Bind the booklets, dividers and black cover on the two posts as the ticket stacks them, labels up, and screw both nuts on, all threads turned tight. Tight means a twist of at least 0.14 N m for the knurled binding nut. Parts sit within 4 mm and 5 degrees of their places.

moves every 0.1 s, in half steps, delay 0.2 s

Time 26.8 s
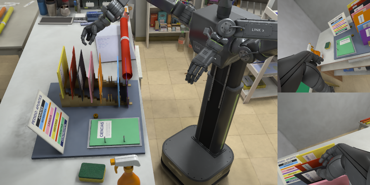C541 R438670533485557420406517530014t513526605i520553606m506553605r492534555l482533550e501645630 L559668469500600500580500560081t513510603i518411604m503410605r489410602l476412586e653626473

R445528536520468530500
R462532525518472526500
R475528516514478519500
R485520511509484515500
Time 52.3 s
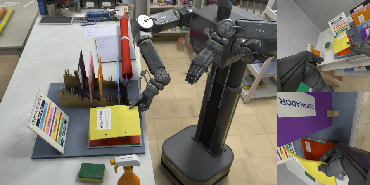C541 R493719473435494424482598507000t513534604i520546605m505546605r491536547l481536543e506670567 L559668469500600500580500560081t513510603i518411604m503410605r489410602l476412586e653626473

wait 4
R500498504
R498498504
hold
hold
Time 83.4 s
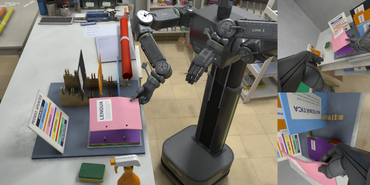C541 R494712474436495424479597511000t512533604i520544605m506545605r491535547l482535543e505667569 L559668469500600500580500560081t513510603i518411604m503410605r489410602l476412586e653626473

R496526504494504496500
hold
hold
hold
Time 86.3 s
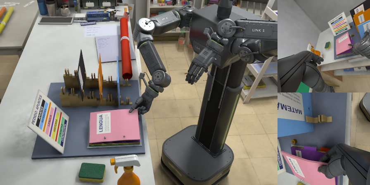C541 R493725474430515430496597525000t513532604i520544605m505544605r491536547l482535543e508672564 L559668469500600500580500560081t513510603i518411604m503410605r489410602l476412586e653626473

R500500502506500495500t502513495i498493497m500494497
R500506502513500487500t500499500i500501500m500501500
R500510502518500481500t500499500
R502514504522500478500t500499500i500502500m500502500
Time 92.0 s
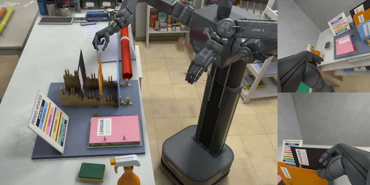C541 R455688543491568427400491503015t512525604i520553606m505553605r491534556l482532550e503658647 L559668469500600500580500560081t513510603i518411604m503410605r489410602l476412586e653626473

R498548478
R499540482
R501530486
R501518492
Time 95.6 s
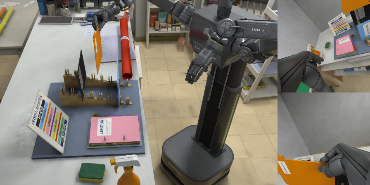C541 R458654531490549413401504514000t513534603i520542606m505542605r492535547l482535543e503647638 L559668469500600500580500560081t513510603i518411604m503410605r489410602l476412586e653626473

R539514443477530466500
R539516443477530466500
R541518443477530464500
R541518445477530464500e498478430
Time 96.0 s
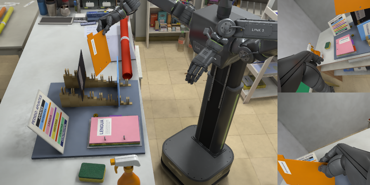C541 R463656522484540410407525528000t513534603i520542606m505542605r491536547l482535542e501644628 L559668469500600500580500560081t513510603i518411604m503410605r489410602l476412586e653626473

R541516445477530464500e504472428
R541518443477530464500
R543522443477530464500
R543528441477530464500
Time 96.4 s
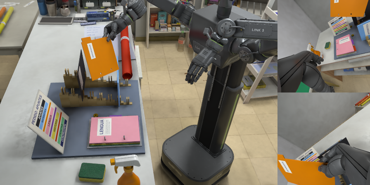C541 R468658514477533409418544537000t513534603i520542606m505542605r491536547l482535542e501641620 L559668469500600500580500560081t513510603i518411604m503410605r489410602l476412586e653626473

R547540440477530466500
R549552436477532466500
R554566434477530464500
R556576432477530464500e509514410
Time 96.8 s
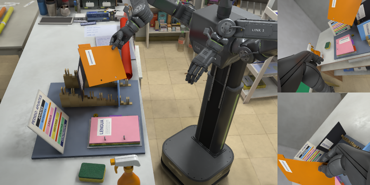C541 R475664502466526410438566543000t513534603i520542606m505542605r491536547l482535542e502640605 L559668469500600500580500560081t513510603i518411604m503410605r489410602l476412586e653626473

R556580430477530464500e513516409
R558582430477532464500
R558584430477532464500
R558584430475530464500
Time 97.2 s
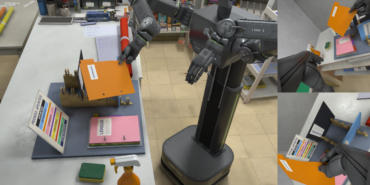C541 R484676491456523413460581542000t513534603i520542606m505542605r491536547l482535542e503642590 L559668469500600500580500560081t513510603i518411604m503410605r489410602l476412586e653626473

R556584432475530466500
R551584438477528466500
R540584447479526468500
R530584458480524470500
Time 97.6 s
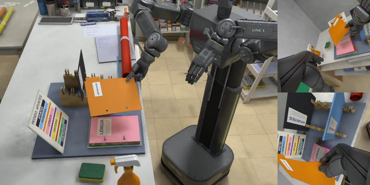C541 R492690479446521419484592535000t513534603i520542606m505542605r491536547l482535542e506650576 L559668469500600500580500560081t513510603i518411604m503410605r489410602l476412586e653626473

R514584473482522474500
R501582486486518479500
R492576495488516481500e497544488
R490566501489512485500
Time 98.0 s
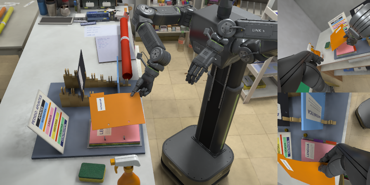C541 R495704473439522424502596527000t513534603i520542606m505542605r491536547l482535542e507659569 L559668469500600500580500560081t513510603i518411604m503410605r489410602l476412586e653626473

R492552503491510487500
R494536503
hold
R498508504498502498500
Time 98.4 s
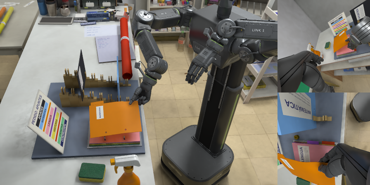C541 R493713473436523427511597521000t513534603i520542606m505542605r491536547l482535542e506664569 L559668469500600500580500560081t513510603i518411604m503410605r489410602l476412586e653626473

R500502504i492476485m498480486
hold
hold
hold
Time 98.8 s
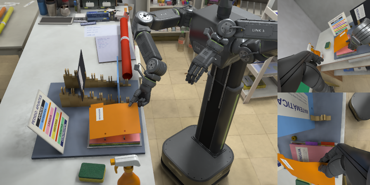C541 R493715473435523427512597521000t512534603i520542605m505543605r491536547l482535542e506665569 L559668469500600500580500560081t513510603i518411604m503410605r489410602l476412586e653626473

hold
hold
R500498506
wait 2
R500498504
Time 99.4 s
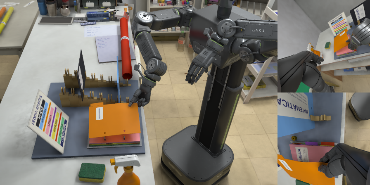C541 R493715473435523427512597521000t512534603i520542605m505543605r491536547l482535542e506665569 L559668469500600500580500560081t513510603i518411604m503410605r489410602l476412586e653626473

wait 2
R500502506
R499506508500502500500
R499510508
R500514506
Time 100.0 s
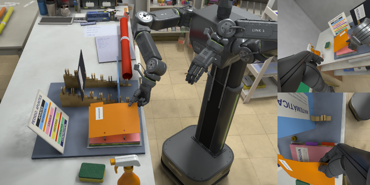C541 R493715474435523427512597521000t512534603i520542605m505543605r491536547l482535542e505666569 L559668469500600500580500560081t513510603i518411604m503410605r489410602l476412586e653626473

R502518504
R502520504
R502522504
R500522504
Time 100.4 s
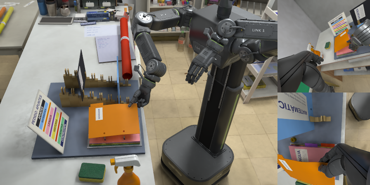C541 R493717474435523428512597521000t512534603i520542605m505543605r491536547l482535542e505667569 L559668469500600500580500560081t513510603i518411604m503410605r489410602l476412586e653626473

R500522504
R500522502502500500500
R504518502512500501500
R504514500522502500500
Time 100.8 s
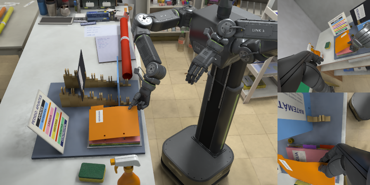C541 R493721474435523428512597521000t512534603i520542605m505543605r491536547l482535542e505669568 L559668469500600500580500560081t513510603i518411604m503410605r489410602l476412586e653626473

R506510498532502501500
R506508498536504501500
R506506500528502500500
R506502502
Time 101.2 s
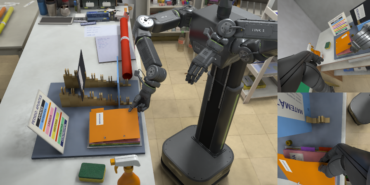C541 R493724474434532432512594532000t512534603i520542605m505543605r491536547l482535542e509669563 L559668469500600500580500560081t513510603i518411604m503410605r489410602l476412586e653626473

hold
hold
hold
hold
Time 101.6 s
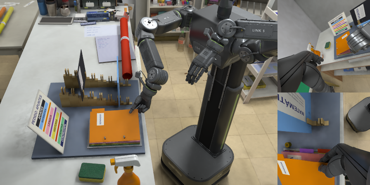C541 R494725474434538436512590541000t512534603i520542605m505543605r491536547l482535542e511669561 L559668469500600500580500560081t513510603i518411604m503410605r489410602l476412586e653626473

R502500504t503531481i494482490m498484490
R502502504t501512495i498493497m499494497
R500508504t500499500i500501500m500501500
R502512504t500499500
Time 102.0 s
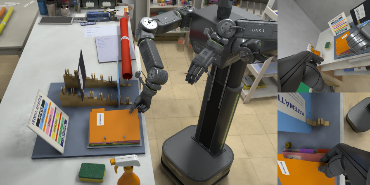C541 R494725474434538436512590541000t512534603i520542605m505543605r491536547l482535542e511670561 L559668469500600500580500560081t513510603i518411604m503410605r489410602l476412586e653626473

R505512506t500499500i500502500m500502500
R509508509502500500500t500499500i500502500m500502500
R515506515t500495500i500507500m500506500r500499501l500499501
R522502520t500493500i499509500m500508500l501498502
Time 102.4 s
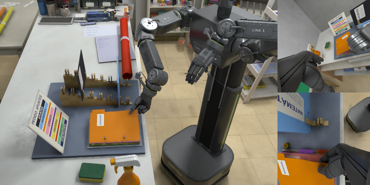C541 R494727474434538436512590541001t512531604i520544606m505545605r491536547l482535542e511670561 L559668469500600500580500560081t513510603i518411604m503410605r489410602l476412586e653626473

R530500527t500495501m500506500r500499505l500499503
R536498529i500504500l501498504
R530492527502498500500l501499505
R520480522504494504500r500500502
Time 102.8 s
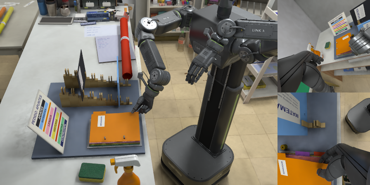C541 R498727477434539436512590542015t512525604i519553606m505552605r491534550l482534545e510669562 L559668469500600500580500560081t513510603i518411604m503410605r489410602l476412586e653626473

R512464523507488509500r500500502l500500502e499456510
R508446527511480515500l500500501e503432514
R509426535514474519500r500500502l500500501e506412521
R511412541518468524500e510402529
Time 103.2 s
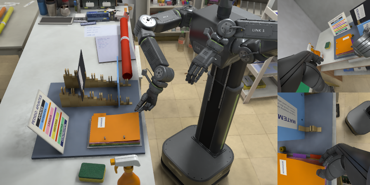C541 R501724480435538434508589545015t512525605i520553606m505553605r491534553l482533549e509663564 L559668469500600500580500560081t513510603i518411604m503410605r489410602l476412586e653626473

R510404545520466526500e511402535
R510402547522464526500r500499501e513406541
R508402549522464528500e520402548
R502404550522464528500e522406554
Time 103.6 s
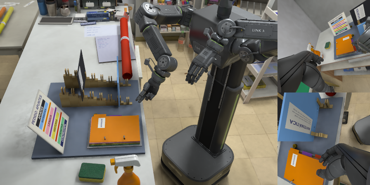C541 R503711486443537427488584552015t512525605i520553606m505553605r491534555l482533550e511648570 L559668469500600500580500560081t513510603i518411604m503410605r489410602l476412586e653626473

R493410558522464528500e515418565
R485416563522464528500
R474426572522464528500
R464434577522464528500
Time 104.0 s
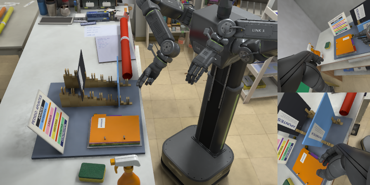C541 R503696493452538421464574557015t512525605i520553606m505553605r491533556l482533550e513634580 L559668469500600500580500560081t513510603i518411604m503410605r489410602l476412586e653626473

R457442583522464528500
R455452585522464528500
R455464585522464526500e487486609
R455476583520464526500e481504611
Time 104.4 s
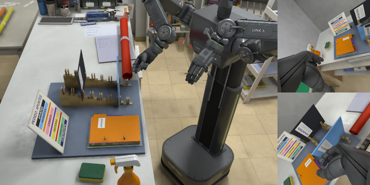C541 R498685505463541417442560556015t512525605i520553606m505553605r491533556l482533550e511628597 L559668469500600500580500560081t513510603i518411604m503410605r489410602l476412586e653626473

R455488583520464528500
R455496583520464528500
R455500583522464528500e477544614
R455500583522464528500e478558619
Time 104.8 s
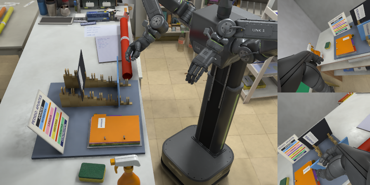C541 R491682518474546415424544548015t512525605i520553606m505553605r491533556l482533550e508629615 L559668469500600500580500560081t513510603i518411604m503410605r489410602l476412586e653626473

R455502583522462528500e480576621
R457502581522462528500e486588619
R460508575520464528500e491596610
R464514567520464528500e498598596
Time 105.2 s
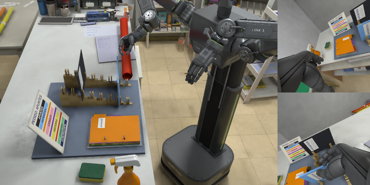C541 R484682531484553417410526535015t512525605i520553606m505553605r491533556l482533550e505640634 L559668469500600500580500560081t513510603i518411604m503410605r489410602l476412586e653626473

R467522558520464528500e503590581
R474530546522464528500e507576565
R481534535520468526500e508558547
R488534523516472523500e505552533
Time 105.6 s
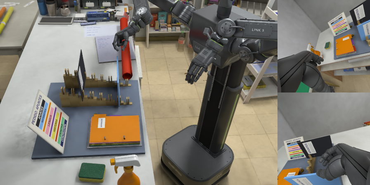C541 R478685542492560421402509517015t512525605i520553606m505553605r491533556l482533550e505655648 L559668469500600500580500560081t513510603i518411604m503410605r489410602l476412586e653626473

R493526515513478517500
R495520510509484513500
hold
hold
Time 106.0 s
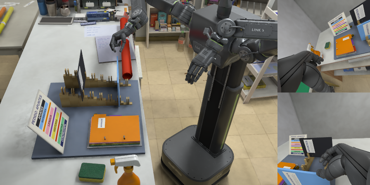C541 R476690545496567426400496502015t512525605i520553606m505553605r491533556l482533550e506661653 L559668469500600500580500560081t513510603i518411604m503410605r489410602l476412586e653626473

hold
R502498502500498500500
hold
hold
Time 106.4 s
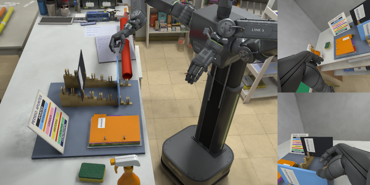C541 R475692546496568427400494500015t512525605i520553606m505553605r491533556l482533550e506662654 L559668469500600500580500560081t513510603i518411604m503410605r489410602l476412586e653626473

R502500500500500500500
hold
R502506498
R502512494
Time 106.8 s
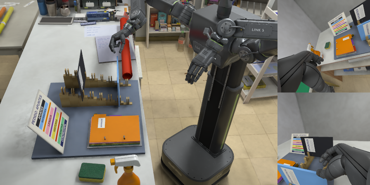C541 R475692546497568427400494499015t512525605i520553606m505553605r491533556l482533550e506662654 L559668469500600500580500560081t513510603i518411604m503410605r489410602l476412586e653626473

R503524488
R503536482
R504544478
R504546476
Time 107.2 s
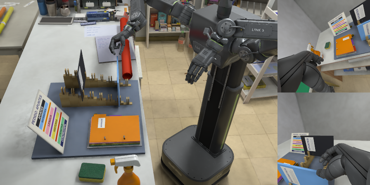C541 R475694545497568427400494499015t512525605i520553606m505553605r491533556l482533550e505662653 L559668469500600500580500560081t513510603i518411604m503410605r489410602l476412586e653626473

R504542478
R505534484
R505520490
hold
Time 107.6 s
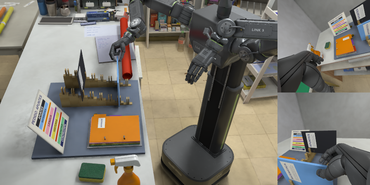C541 R475702541497568427400494499015t512525605i520553606m505553605r491533556l482533550e502663648 L559668469500600500580500560081t513510603i518411604m503410605r489410602l476412586e653626473

hold
Rt500505500i500496500m500497500
Rt500507500i500494500m500495500
Rt500507500i500494500m500495500
